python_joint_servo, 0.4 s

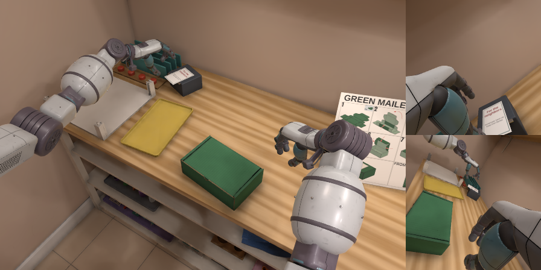R joints 59 21 -17 78 66 -82 -46, 826 -158 991, 8 16 -98, 44 88 18, 28, tips 21 34 153, 30 82 155, 6 83 154. L joints 68 29 -8 39 66 -39 -47, 1012 520 963, 46 -9 -88, -87 16 -47, 57, tips 21 -11 155, 27 -108 157, 7 -68 137. Torso joints 528. Base. Camera 171 -375 1770, 53 44 -72, 61 -79 -4
right.servo_j([1.025, 0.374, -0.305, 1.356, 1.147, -1.430, -0.802])
right.gripper.move(0.028)
right.move_thumb(0.021, 0.034, 0.153)
right.move_index(0.030, 0.082, 0.155)
right.move_middle(0.006, 0.083, 0.154)
left.servo_j([1.190, 0.498, -0.139, 0.685, 1.147, -0.677, -0.824])
left.gripper.move(0.057)
left.move_thumb(0.021, -0.011, 0.155)
left.move_index(0.027, -0.108, 0.157)
left.move_middle(0.007, -0.068, 0.137)
torso.move(0.528)
base.move(0.000, 0.000, 0.000)

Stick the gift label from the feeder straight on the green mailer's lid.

right.move_index(0.030, 0.082, 0.154)
left.gripper.move(0.085)
left.move_thumb(0.022, 0.014, 0.152)
left.move_index(0.021, -0.130, 0.153)
left.move_middle(0.009, -0.054, 0.094)
